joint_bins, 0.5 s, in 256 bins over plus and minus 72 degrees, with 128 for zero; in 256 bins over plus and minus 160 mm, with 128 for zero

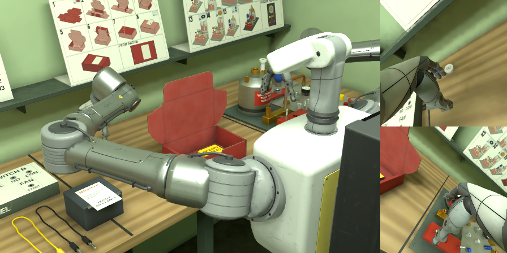R joints 63 106 -60 129 80 -52 43, 551 -428 957, 0 0 -100, 99 13 0, 104, tips 9 -10 133, 25 110 136, 6 113 135, -12 114 131. L joints 82 49 -73 93 58 -77 76, 779 169 905, -1 0 -100, -98 -19 1, 71, tips 12 -7 134, 25 -94 135, 7 -94 135, -11 -95 131. Torso joints 562. Base. Camera -480 759 1573, 72 -55 -43, -62 -79 -2

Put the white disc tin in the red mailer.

128 128 128 128 128 128 128 255 128 128 128 128 128 128 128 128 128 128 128 128 130 103 123 72 132 149 103 174 128 128 128 128 128 128 128 128 128 128 128 128 127 128 128 128
